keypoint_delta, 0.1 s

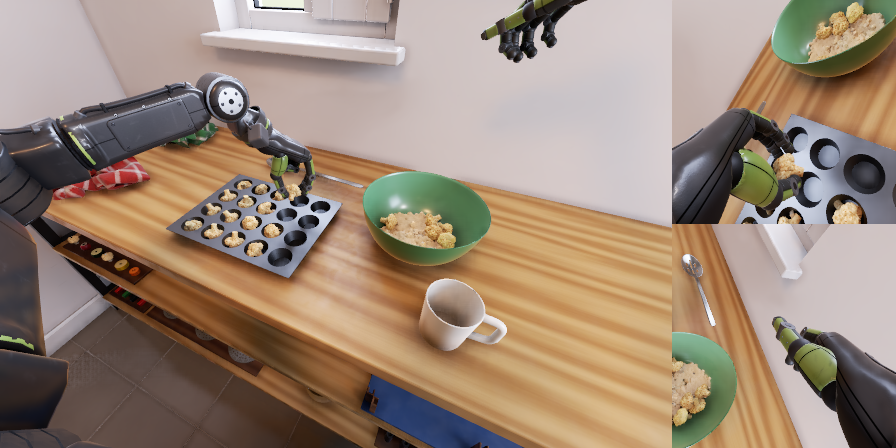R 288 103 460, 1 100 -1, -25 1 97, 0, tips 64 96 80, 23 81 105, 5 84 111, -13 78 105, -32 69 91. L -90 342 485, -5 100 -3, -85 -6 -52, 23, tips 16 -27 124, 23 -66 125, 7 -65 125, -10 -42 56, -22 -42 51. Base. Head 15 42. Camera 437, 0 67 74, 100 0 0

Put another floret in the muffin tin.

R500500500t500499499i500500500m500500500r500500500l500500500 L473519504523503511498499497t500490497i500504499m500506498r499500501l500500500 B500500500 E499500
